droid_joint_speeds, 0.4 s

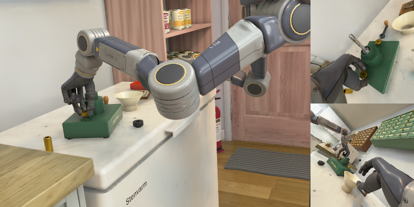R joints 85 28 -67 91 113 -64 -79, 500 -224 942, 54 62 -57, 38 44 82, 23, tips 15 28 124, 24 66 125, 7 66 125, -10 40 66, -21 39 59. L joints 29 70 -66 73 62 -69 1, 622 96 932, 0 0 -100, -81 58 0, 25, tips 15 -25 124, 24 -66 125, 6 -65 125, -10 -40 66, -21 -39 60. Torso joints 543. Base. Camera 240 1001 1208, 18 -95 -27, -98 -16 -8

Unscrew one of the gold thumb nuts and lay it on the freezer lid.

[0.00, 0.00, 0.00, -0.01, 0.00, 0.00, -0.01, 0.76, 0.000, 0.000, 0.000, 0.000, 0.000, 0.000, 0.000, 0.000, 0.000, 0.000, 0.000, 0.000, 0.000, 0.000, 0.000, -0.25, -0.07, -0.03, 0.23, -1.09, -0.52, 1.88, 0.77, 0.000, 0.001, 0.000, 0.000, 0.010, 0.000, 0.001, 0.000, 0.000, 0.000, 0.000, 0.000, 0.000, 0.000, 0.000, 0.003, 0.000, 0.000, 0.000]
